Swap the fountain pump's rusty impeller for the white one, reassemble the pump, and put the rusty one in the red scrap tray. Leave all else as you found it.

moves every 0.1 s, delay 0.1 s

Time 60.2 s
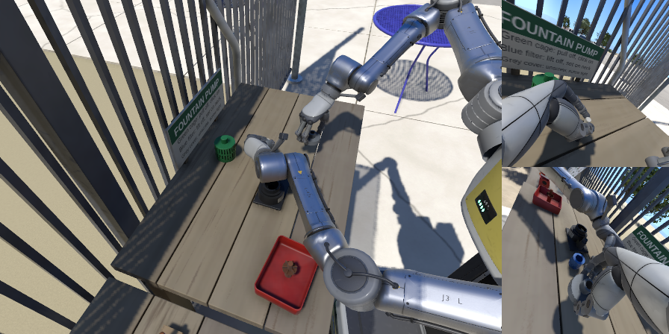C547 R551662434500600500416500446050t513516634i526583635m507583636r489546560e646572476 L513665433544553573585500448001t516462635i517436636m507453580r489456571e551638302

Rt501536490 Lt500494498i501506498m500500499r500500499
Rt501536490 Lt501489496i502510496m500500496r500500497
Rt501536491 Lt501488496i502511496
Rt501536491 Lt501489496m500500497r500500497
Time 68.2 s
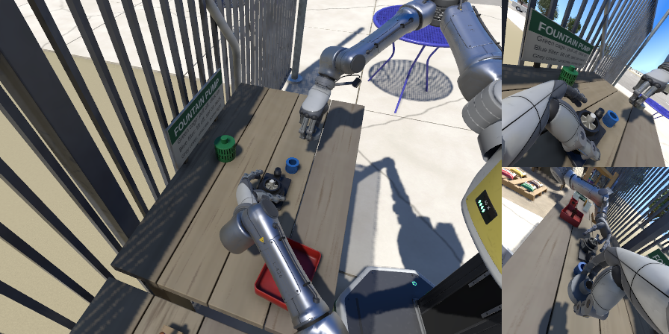C547 R550655433500600501444500417050t513516634i526582635m507583636r489546560e640570475 L513666383570545556562500422088t510499635i526395636m507395636r489456570e547645264

R485489478500451499500t503536491 L502510499t499506499i500498499m500502500r500500501
R483494475500451499500t503536491 L503509500t500502499i501501499m500505500
R480498470500451499500t503536491 L503507501t499504498i501500499m500505500
R475499464501451499500t503536491e421504468 Lt500500499i500503500m500505500
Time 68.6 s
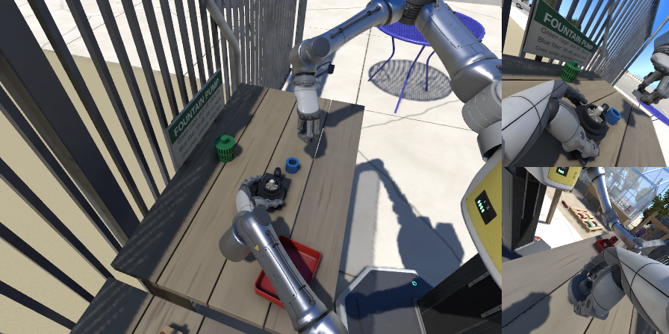C547 R545649426499600500506500400050t513516634i526582635m507583636r489546560e615568471 L513671383572541557562500422083t511497635i525397636m507399635r489456571e549649266

R471499460501452499500t503536491e420505459 L502500499t500497500i500504500m500505500
R470498457501452499500t503536491e425508453 Lt501496500i500504500m500505500
R471499457501451500500t503536491e433510449 Lt501496500i500503500m500505500
R471499458501451501500t503536491e440511445 Lt501496500i500504500m500499500
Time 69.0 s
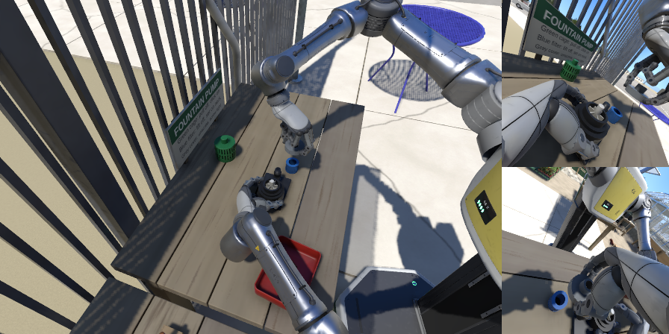C547 R532649408500600499578499437050t513516634i526582635m507583636r489546560e583570454 L513673383572541557562500422077t511497634i526401636m507405635r489456571e549649267

R472499461501452501500t503536491e449511444 Lt501496500i500504500m500499500
R477499467501454500500t503536491e461510450 Lt500501500i500504500
R483500475501458500500t503536491e472508459 Lt500495500i500502500m500503500
R487504481501466501500t503536491e480508469 Lt501480499i499508500m500510499r500500497
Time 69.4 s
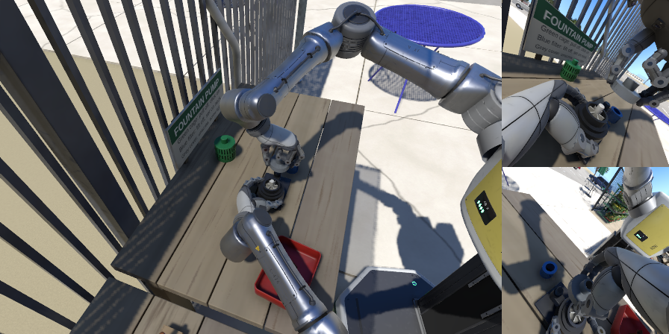C547 R520649391501600499600499506050t513516634i526582635m507583636r489546560e562573432 L513673383572541557562500422073t511494634i526404636m507404635r489456571e549649267

R490510485501472501500t503536491e486510477 Lt502466496i499515500m500516497
R494516491500476501500t503536491e490512485 Lt502464494i499518499m499518496r500500497
R498516496500482501500t503536491 Lt502463493i499520498m499520496r500500497
R500508498500491501500t503536491 Lt502463493r500500497
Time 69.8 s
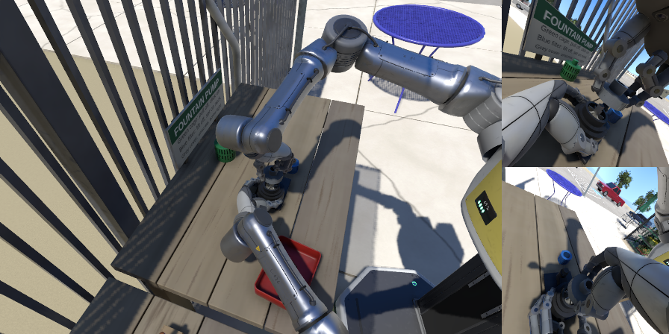C547 R515652385501600500589499546050t513516634i526582635m507583636r489546560e556577422 L513673383571541557562500422069t512491634i525405636m507406635r489456569e549649267

Rt503536491 Lt502463494r500500497
Rt503536491 Lt502463494i499519499r500499497
Rt503536491 Lt502463493r500499497
Rt503536491 Lt502463493r500499497
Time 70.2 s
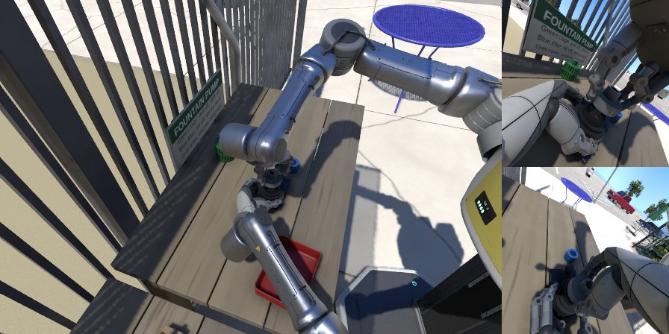C547 R515656384500600500583500556050t513516634i526582635m507583636r489546560e556578421 L513673383571541557562500422069t512491634i526406635m507407635r489456565e549649266

Rt503536491 Lt502463494r500499497
R502499500t503536491 Lt502463494
Rt503536491 Lt502463494r500499498
R501499500t504536491 Lt502463494r500499499
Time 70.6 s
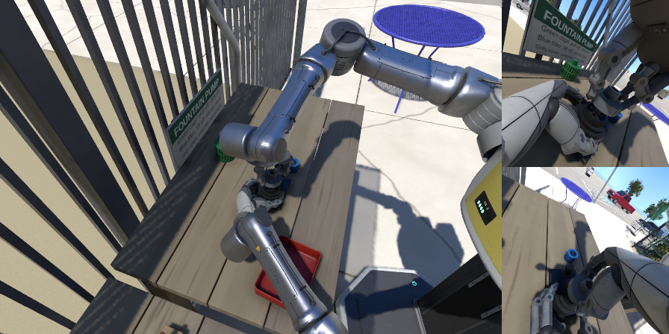C547 R515656384500600500583500556050t513516634i526582635m507583636r489546560e556578421 L513673383571541557562500422069t512491634i526406635m507407635r489454561e549649266

Rt504536491 Lt502463494
Rt504536491 Lt502463494
Rt504536491 Lt501463494
R502503500t504536491 Lt501463494
R503509500t504536491 Lt501463494
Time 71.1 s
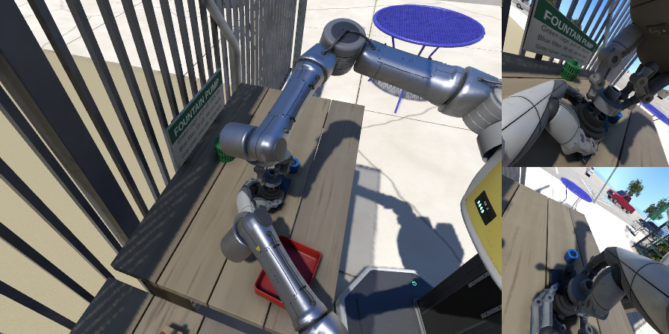C547 R515656384500600500583500556050t513516634i526582635m507583636r489546560e556578422 L513673383571541557562500422069t512491634i526406635m507407635r489453560e549649266

R502511500t504536491 Lt501463494
R501509500t504536491 Lt501463494
R501508500t504536491 Lt501463494
R501507499t504536491 Lt501463494m500519497
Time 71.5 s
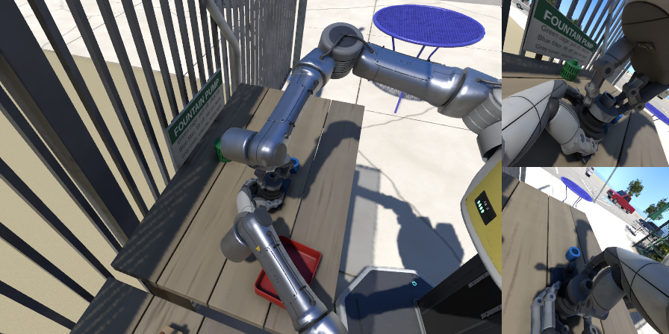C547 R515660385500600500583500556050t513516634i526582635m507583636r489546560e555581422 L513673383571541557562500422069t512491634i526406635m507407635r489453560e549649266

R501507499t504536491 Lt501463493
R502506500t504536491 Lt501463494
R502504500t504536491 Lt501463493
Rt504537491m499485497 Lt501463493
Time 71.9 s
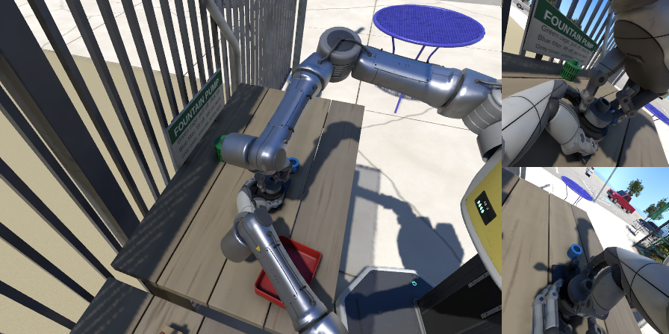C547 R515664385500600500583500556050t513516634i526582635m507583636r489546560e555583422 L513673383571541557562500422069t512491634i526406635m507407635r489453560e549649266

Rt504537491 Lt501463493
Rt504537491 Lt501463493
Rt504537491 Lt501463493
Rt504537490e498510500 Lt501463493
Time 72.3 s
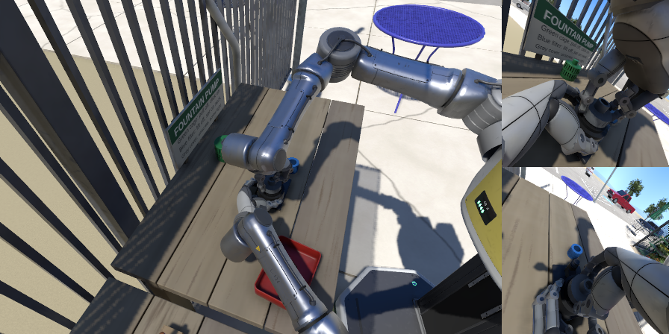C547 R515664385500600500583500556050t513516634i526582635m507582636r489546560e555583422 L513673383571541557562500422069t512491634i526405635m507406635r489453560e549649266

Rt504537490e499519504 Lt500463493
Rt504537490e500528507 Lt500463493
Rt504537491e500530506 Lt500463493
R501500499500504501500t504537491 Lt500463493
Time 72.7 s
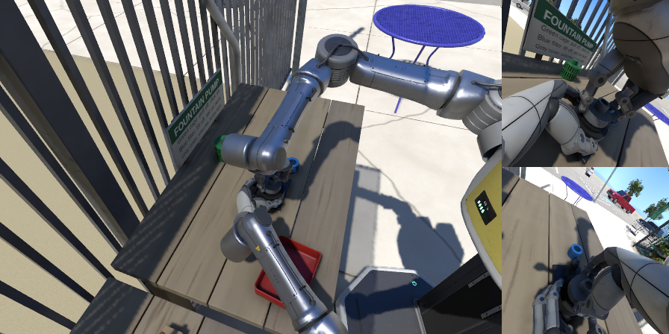C547 R515664385500600500583500556050t513516634i526582635m507582636r489546560e555590424 L513673383572541557562500422069t512491634i526405635m507406635r489453560e549649267

R502500499500512501500t504537490 Lt500463493
R502500499500524500500t504537491 Lt500463493
R501500499500538500500t504537491 Lt500464493
R501500499500547500500t504537490e504503509 Lt500464493
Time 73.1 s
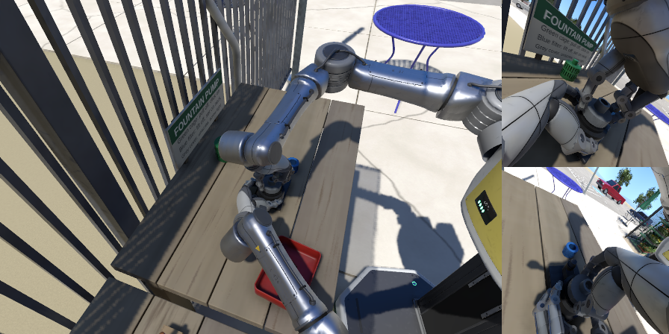C547 R515664385500600500589500545050t513516634i526582635m507582636r489546560e556594426 L513673383572541557562500422069t512491634i526405635m507406635r489453560e549649267

R501500499500550500500t504537490 Lt500464493
R501500500500551500500t504537491e515500523 Lt500463493
R502500500499551500500t504537491 Lt500464494
R501500500499550501500t504537491e522497531 Lt500464494
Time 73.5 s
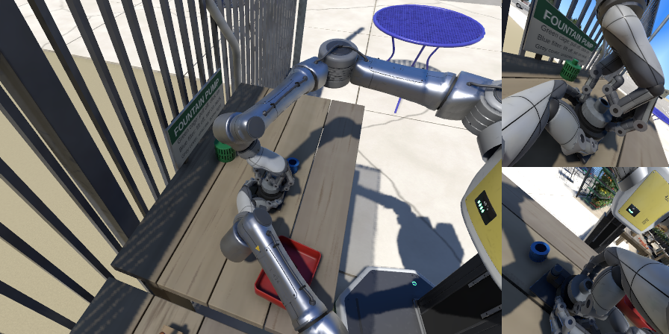C547 R515664385500600501594500467050t513516634i526582635m507582636r489546560e560594434 L513673383572541557562500422069t512491634i526405635m507406635r489453560e549649267

R501500500500550501500t504537490 Lt500464494
R501500500500551500500t504537491e529491532 Lt500464494
R501500500499551500500t504537491 Lt500464494
R501500500499550501500t504537491 Lt500464494
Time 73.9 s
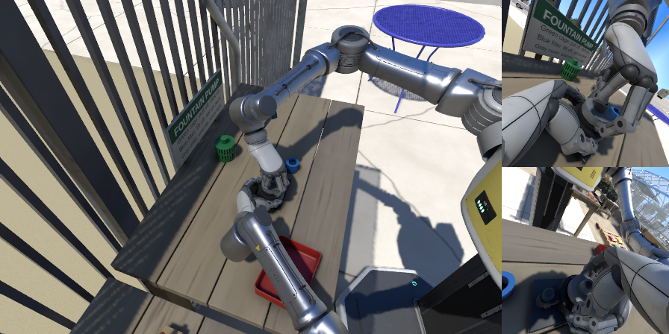C547 R515664385500600501546501411050t513516634i526582635m507582636r489546560e571590448 L513673383572541557562500422069t512491634i526405635m507406635r489453560e549649267

R501501500500550501500t504537491e529477521 Lt500464494
R501501500500547501500t504537491 Lt500464494
R501501500500538501500t504536491 Lt500464494
R501501500500532501500t504536491 Lt500464494m499520496
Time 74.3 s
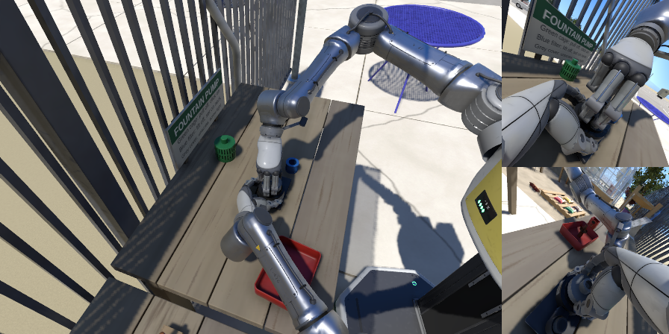C547 R515664385500600501474501404050t513516634i526583635m507583636r489546560e583581458 L514673383572541557562500422069t512491634i526405635m507406635r489453560e549649267

R502501500500531500500t504536491m499485496e509499506 Lt500464494
R502501499499532500500t504536491e512525514 Lt500464494
R502501499500533501500t504536491e511543516 Lt500464494
R502501499500535501500t504536491m500485496 Lt500464493m500520496
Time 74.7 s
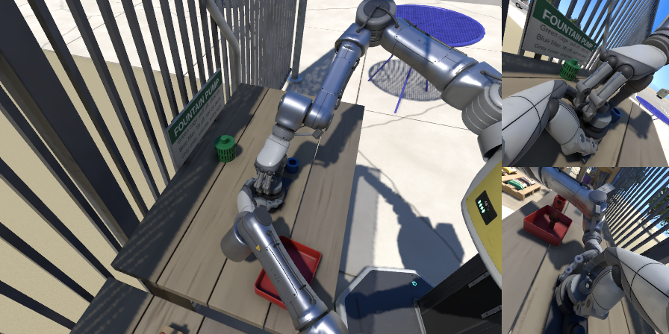C547 R515664385501600500432501427050t513516634i526583635m506583636r489546560e589580462 L514673383572541557562500421069t512491634i526405635m507406635r489453560e549649267

R501501499500542501500t504536491 Lt500463493
R501500498500548500500t504536491 Lt500463493
R501500498500551500500t504536491 Lt500463493
R501501499500551500500t504536491i497479495 Lt500463493
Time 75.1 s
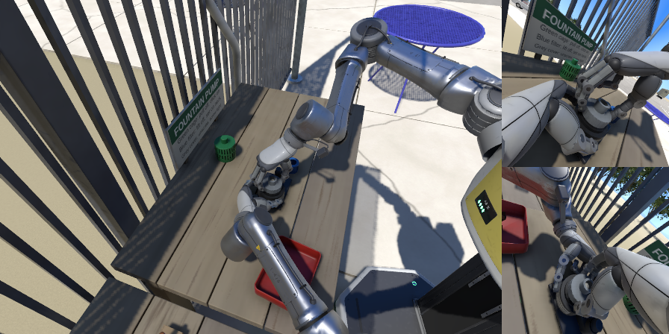C547 R515664385501600500402501480050t513516634i526583635m507583636r489546560e588594463 L514673383572541557562500422069t512491634i526405636m508406635r489453560e549649267

R501500499501550500500t504536491e463513471 Lt500463493
R502500498501550500500t504536491e460504466 Lt500464494
R501501498501550500500t504536491e462502463 Lt500463493e501501502
R502501498501550499500t504536491e464488460 Lt500463493e502501503
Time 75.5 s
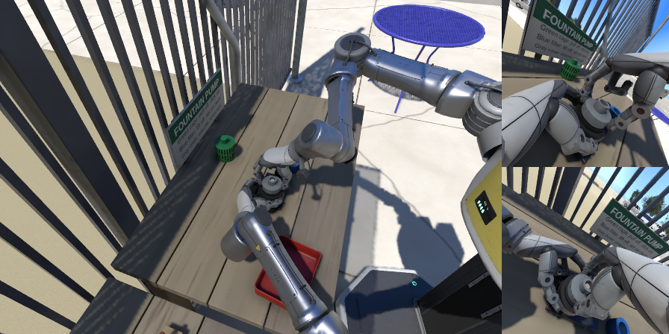C547 R515664385500600499416501554050t513516634i526583635m506583636r489546560e574599452 L514673383572541556562500422069t512491634i526405636m508406635r489453560e549650267

R502501498501550499500t504536491e466467456 Lt500463493e499497503
R502500498501546499500t504536491e472460457 Lt500463493
R502500498501534499500t504536491e481470466 Lt500463493
R502500499501521499500t504536491e489483478 Lt500463493
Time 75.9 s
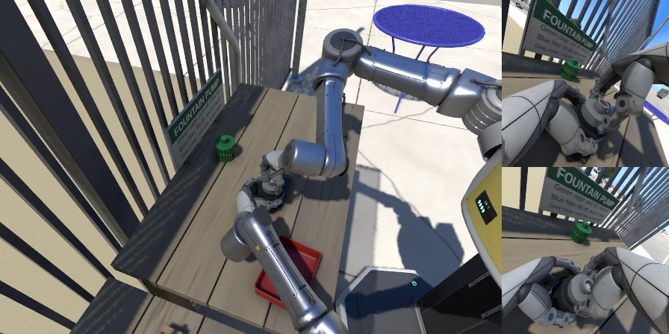C547 R515664385499600499474501597050t513516634i526583635m506583636r489546560e561588435 L513673383572541557562500422069t512491634i526406636m508406635r489453560e549649267

R502500499501510499500t504536491 Lt500463493
Rt504536491 Lt500463493
Rt504536491 Lt500463493
R502500499500500500500t503536491 Lt500463493
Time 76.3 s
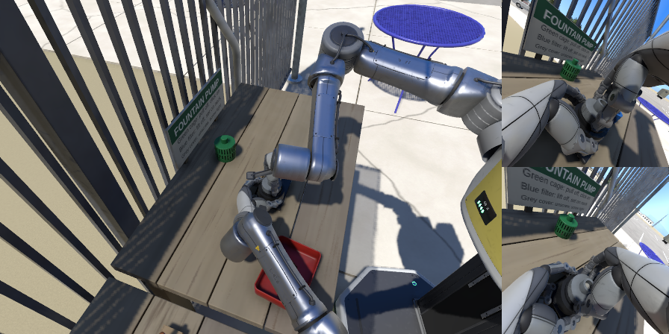C547 R515664385500600500493500600050t513516634i526583635m507583636r489546560e559583430 L513673383572541557562500422069t512491634i526405636m508406635r489453560e549649266

R501499499t503536491 Lt500463493
Rt503536491 Lt500463493
Rt503536491 Lt500463493
Rt503536491 Lt500463493
R501499499t503536491 Lt500463493
Rt503536491 Lt500463493m499520496
Rt503536491 Lt500463494
Rt503536491 Lt500463494
Rt502531493i498482496m500487497 Lt500463493
Rt501513498i499493499m500494499 Lt500463493
Rt500499500i500501500m500500501 Lt500463493
Rm500501500 Lt500463493
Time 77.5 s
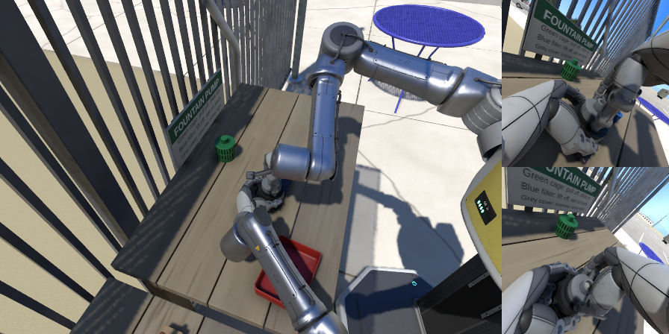C547 R515664385500600500493500600051t513516634i526583635m507583636r489546560e559583430 L513673383572541557562500422069t512491634i526405636m507406635r489453560e549649266

Lt500463493
Rt500501500i500501500m500501499 Lt500463493
Rt500499500i500502500m500502500 Lt500463493
Rt499495499i500506500m500506499r500499502 Lt499463493
Rt499496500m500504500r500499506 Lt499463493
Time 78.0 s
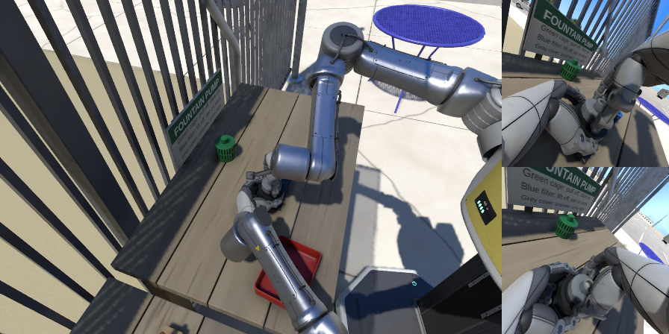C547 R515664385500600500493500600057t512513634i526586635m507586636r489546560e559583430 L513673383572541557562500422069t512491634i526405636m507406635r489453560e549649266

Rt500499500i500503500r500498508 Lt499463493
Rt500502501i500499501m500499500r500498507 Lt499463493
Rt500503500r500499505e499496497 Lt499463493
Re498486492 Lt499463493
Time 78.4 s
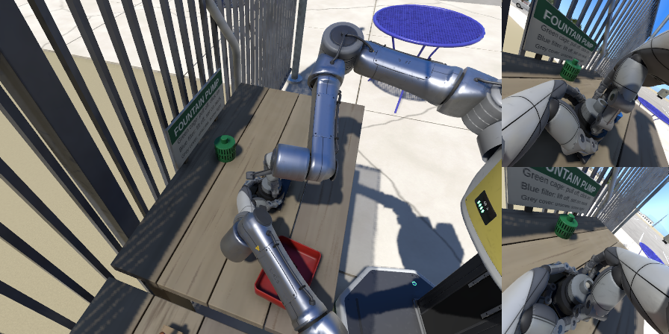C547 R515664385500600500493500600062t512511634i526590635m507589636r489543569e559583430 L513673383572541557562500422069t512491634i526405636m507406635r489453560e549649266

Rt500499500i500501500m500502500e498480489 Lt499463493
R502498499500495500500t500497500i500503500m500503500 Lt499463493
R502499499500486500500 Lt499463493
R502499500500473500500e508497512 Lt499463493
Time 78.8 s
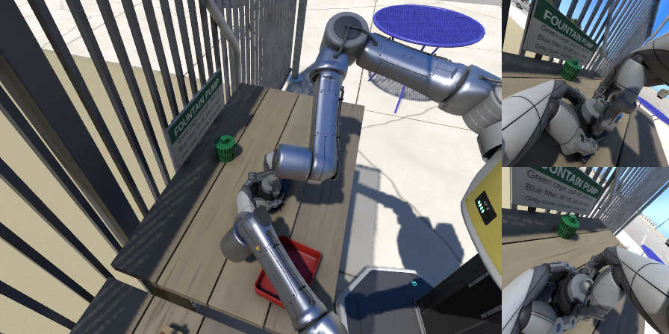C547 R515664385500600500490500599063t512511634i526590636m507590636r489544571e559577427 L513673383572541557562500422069t512491634i526405636m507406635r489453560e549649267

R502499500500459500500 Lt499463493
R501499499499451500500 Lt499463493
R502499499499448500500e527500536 Lt499463493
R501499499499448501500 Lt499463493
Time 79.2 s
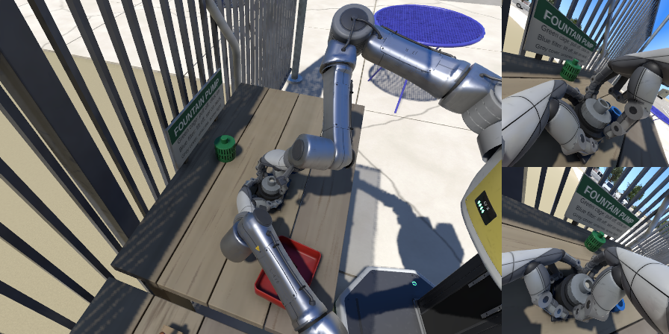C547 R515664385501600500439500579065t512510634i525591636m507592636r489544571e565575437 L513673383572541557562500422069t512491634i526405635m507406635r489453560e549649266

R501499499499448501500e534501537 Lt499463493
R502499500499448501500 Lt499463493
R501499500499449500500 Lt499463493
R501499500499449500500e525493518 Lt499463493
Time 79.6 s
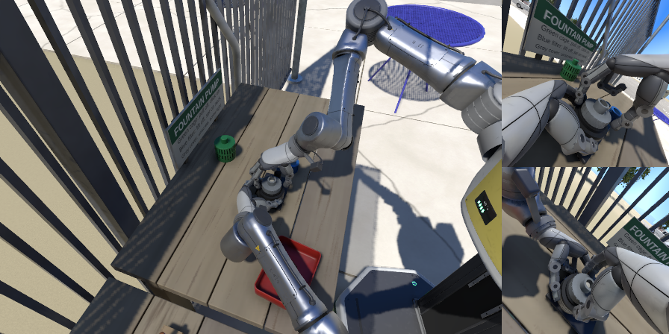C547 R515664385501600501400501502065t512510634i526592636m506591636r489544571e579575453 L513673383572541557562500422069t512491634i526405636m507406635r489453560e549649266

R501499500499449500500m501502500 Lt499463493
R500499499499458501500e502474492 Lt499463493
R499498499498470501500 Lt499463493
R500498499499478500500 Lt499463493
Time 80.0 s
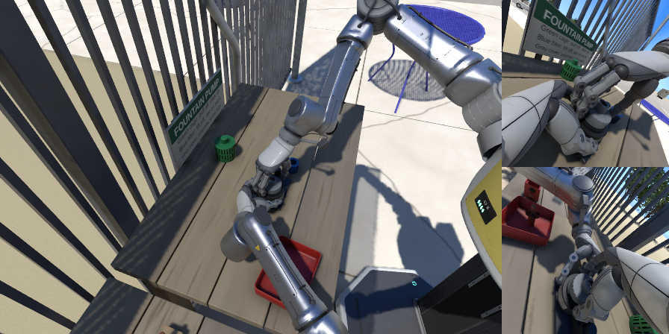C547 R515665385500600501421500439066t512510634i526592636m507592636r489544571e586568456 L513673383572541557562500422069t512491634i526405636m507406635r489453560e549649266

R500498499500480500500 Lt499463493
R498497499500481500500e481471466 Lt499463493
R498495498499483501500e486488479 Lt499463493
R503499500500485499500e492506496 Lt499463493
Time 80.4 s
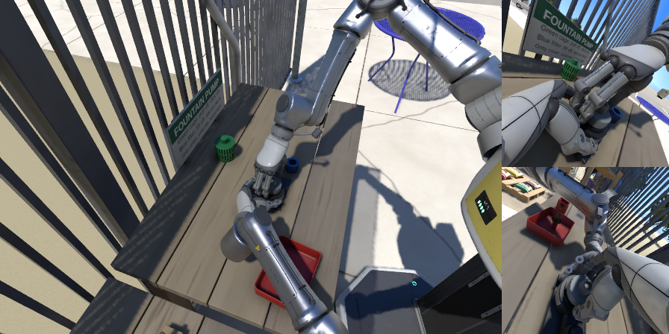C547 R514664384499600500443499418066t512510634i526592636m507592636r489544571e581555445 L513673383572541557562500422069t512491634i526405636m507406635r489453560e549649267

R504502502501488498500 Lt499463493
R503502501500489499500e493509499 Lt499463493
R501499498500488500500e494510500 Lt499463493
R500499499500489500500 Lt499463493
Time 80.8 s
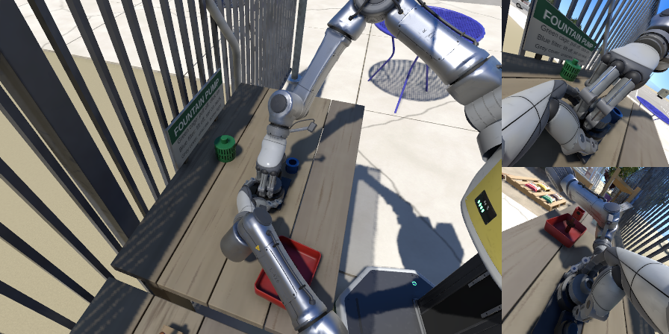C547 R515664385500600500461500408066t512510634i526592636m507592636r489544571e579557444 L513673383572541557562500422069t512491634i526405636m507406635r489453560e549649266

R501499499500489499500e493509498 Lt499463493
R501499498500488500500 Lt499463493
R501499499500484500500e491514499 Lt499463493
R500499498500470500500e485526498 Lt499463493
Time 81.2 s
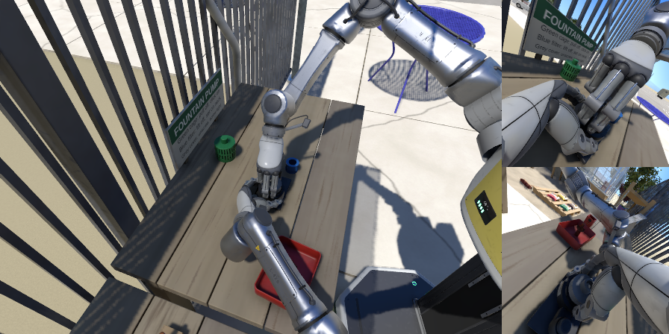C547 R515664385500600500479500402066t512510634i526592636m507592636r489544571e577560444 L513673383572541557562500422069t512491634i526405636m507406635r489453560e549649266

R500499498500456500500e478538495 Lt499463493
R501500500500450499500e473538486 Lt499463493
R501500500501449499500 Lt499463493
R501499498501449500500 Lt499463493i499519499
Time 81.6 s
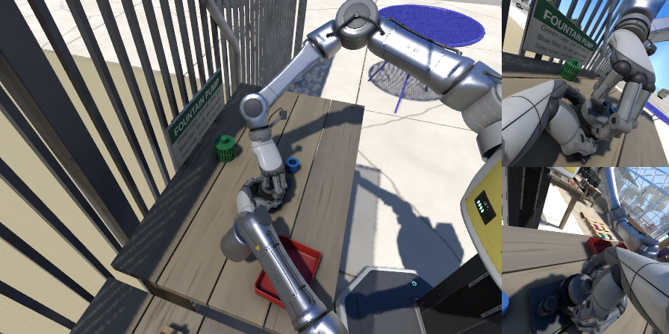C547 R515665385499600500543500410066t512510634i526592636m507592636r489544571e570572442 L513673383572541557562500422069t512491634i526405636m507406635r489453560e549649266

R501498497500449500500 Lt499463493
R501499498500449499500 Lt499463493
R500499498501449499500 Lt499463493
R500499497501449500500e481498459 Lt499463493
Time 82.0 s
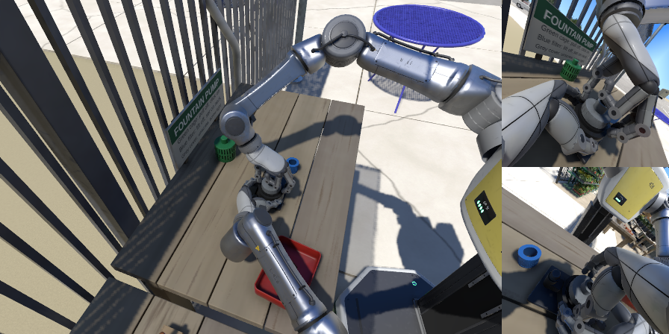C547 R515664385500600499590500457065t512511634i526592636m507592636r489544571e559577427 L513673383572541557562500422069t512491634i526405636m507406635r489453560e549649266

R501499497501452500500t500502500i500499500m500498500 Lt499463493
R502498498501464500500t501505500i500496500m500495500 Lt499463493
R502498498501477500500m500495500 Lt499464493
R501499499501489500500t501504500i500496500m500495500 Lt499464493
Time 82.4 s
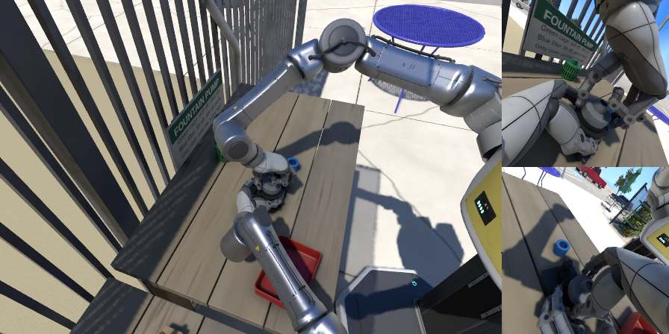C547 R515664385500600499597500523061t512512634i526590636m507590636r489544571e554575415 L513673383572541557562500422069t512491634i526405636m507406635r489453560e549649266

Rt500499500i500495500m500495500 Lt499463493
Ri500495500m500494500 Lt499463494
R502499499i500495500m500499500 Lt499463494
Ri500494500 Lt499464493
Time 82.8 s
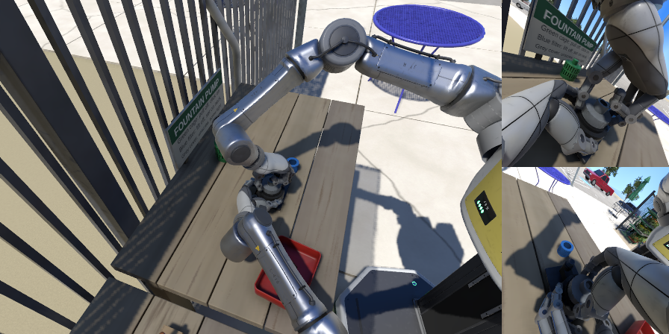C547 R515664385500600500595500532056t512512634i526584636m507584636r489544571e553574413 L513673383572541557562500422069t512491634i526405636m507406635r489453560e549649266

Rt500502500i500498499m500498499 Lt499463493
Rt501516499i499492499m499491498r500500499 Lt499463493
Rt502530495i498486497m499485496r500500497 Lt499463494
R501499499500501500500t503537492i498481496m499482495 Lt499463494
R501499499500508500500t503536492r500500497 Lt499463493
R501499499500519500500t503537490i498480495m500481494r500500497 Lt499463493
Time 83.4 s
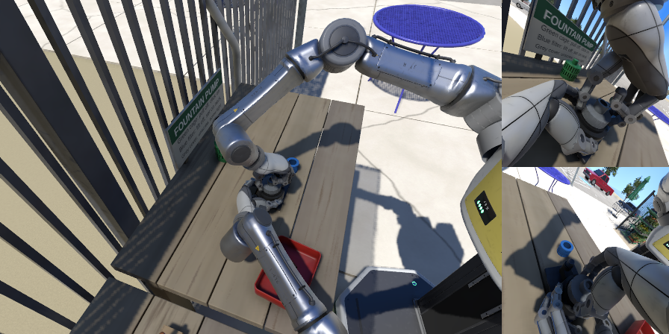C547 R515664385500600500595500532051t513515634i526582635m506582635r489544569e553574413 L513673383572541557562500422069t512491634i526405636m507406635r489453560e549649266

R501499500500534501500t503537490r500500497 Lt499463493
R501499500500547501500t503536491r500500497e508510525 Lt499463494
R501499500500553500500t502536491r500501497 Lt499464494
R501499500499553500500t503536491r500501497 Lt499464493
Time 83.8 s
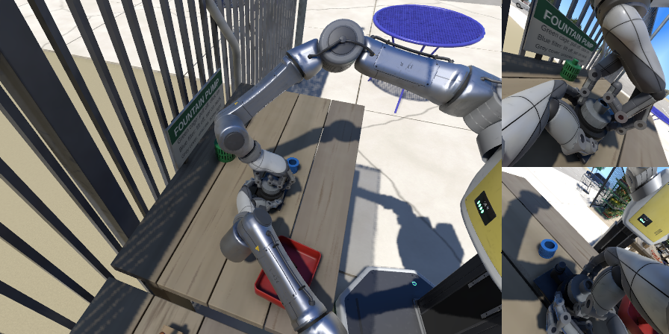C547 R515665384500600501599500484050t513515634i526581635m507582635r489544565e556577420 L513673383572541557562500422069t512491634i526405636m507406635r489453560e549649266

R502499501499553501500t502536491e522499538 Lt499464493
R502499501499554501500t502536491r500501498 Lt499463494
R502499500499554500500t502536491 Lt499464494
R502499500499553500500t502537491r500502499 Lt499464494
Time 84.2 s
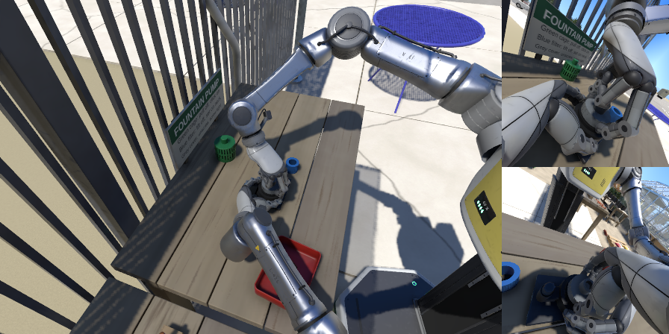C547 R515665384500600501556501417050t513515634i526581635m507582635r489545561e565575437 L513673383572541557562500422069t512491634i526405636m507406635r489453560e549649266

R502499500500554501500t502537491e530485527 Lt499464494
R502499500500554501500t502537491 Lt499463494
R502499500500554501500t502536491 Lt499464494
R502499499500552501500t502536491 Lt499464494
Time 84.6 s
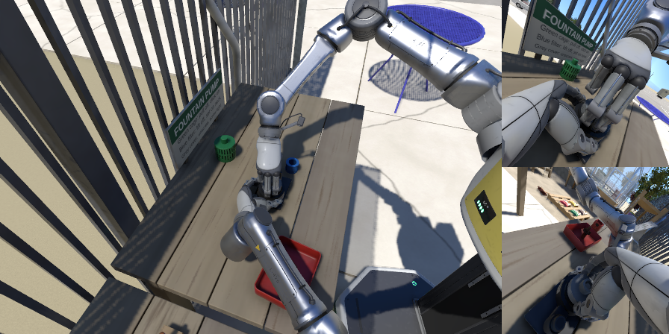C547 R515665385500600501478501402050t513515634i526581635m507582635r489547560e578568449 L513673383572541557562500422069t512491634i526405636m507406635r489453560e549649266

R502499498500547501500t502536491 Lt499464493
R502498497499543501500t502537491e496472480 Lt499463493
R501498498499544501500t502537491i497480496e492481480 Lt499463493
R502498499501549500500t502537491e489493485 Lt499463493
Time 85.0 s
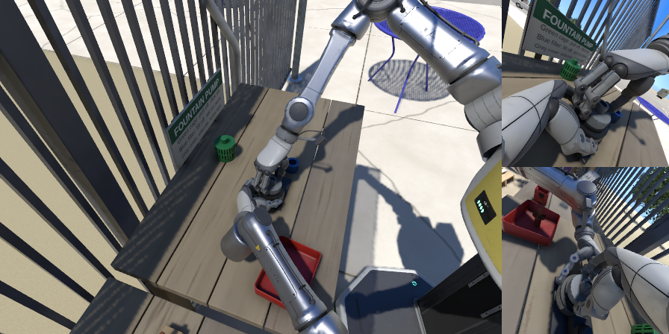C547 R514665385500600499423500436050t513515634i526581635m507582635r489547560e581556445 L513673383572541556562500422069t512491634i526406636m507406635r489453560e549649266

R503498499501553500500t502537491e485508490 Lt499463493
R503499500502553500500t502537490e480522493 Lt499463493
R503499499502545500500t502537490e478526492 Lt499463493
R504499499501531499500t502537490 Lt499463493
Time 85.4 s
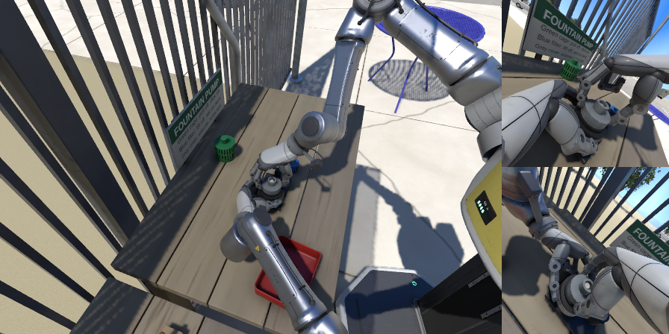C547 R514665385500600498400500506050t513515634i526581636m507582635r489547560e576558441 L513673383572541557562500422069t512491634i526406636m507407635r489453560e549649266

R503499498501520500500t502537490 Lt499463493
R503499498501514500500t501536490 Lt499463493
R502499498501512500500t501536490 Lt499463493
R502499498501511499500t501536491 Lt499463493
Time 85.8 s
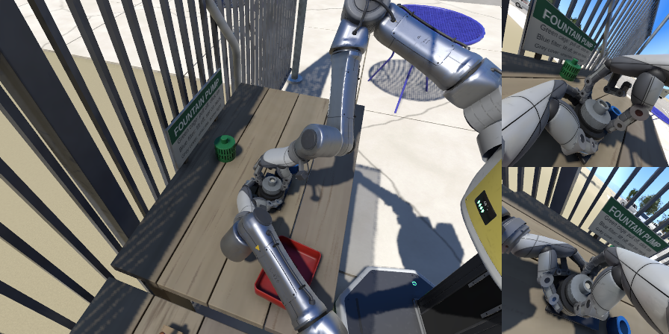C547 R515665385500600499413500550050t513515634i526581636m507582635r489547560e571562437 L514673383572541556562500421069t512491634i526406636m507407635r489453560e549649267

R502499498501511499500t501537491 Lt499463494
R502499498500512500500t501536491 Lt499463494
R502499498500512500500t501537491 Lt499463493
R502499498500512499500t501537491 Lt499463493
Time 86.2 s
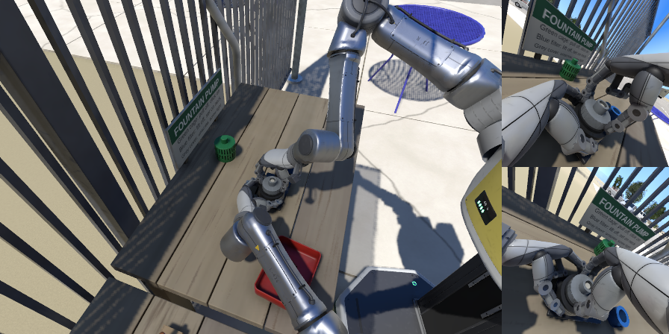C547 R515665385499600500423500564050t513515634i526581636m507582635r489547560e568562433 L514673383572541556562500421069t512491634i526406636m508407635r489453560e549649267

R502499498500512499500t501536491 Lt499463493
R502499498501512500500t501536491 Lt499463493
R502499498501510500500t501537491 Lt499463494
R502499498500507499500t501537491 Lt499463494
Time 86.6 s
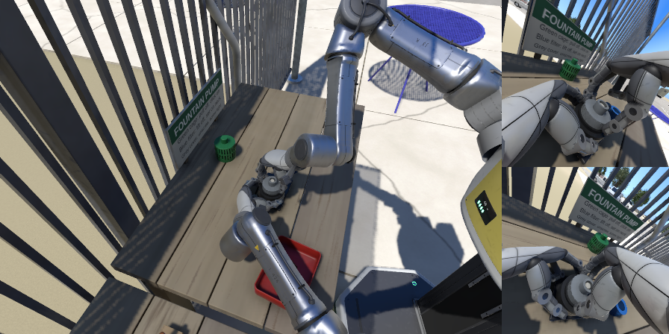C547 R515665385500600500433500575050t513515634i527581636m508582635r489547560e565562429 L514673383572541556561500421068t512491634i527406636m508407635r489453560e549649267

R502499498500506499500t501537491 Lt499463494
R501499499500500500500t501537491 L502499499500500500500t499463494
Rt501537491 Lt499463493
Rt501537491i497482496 Lt499463493
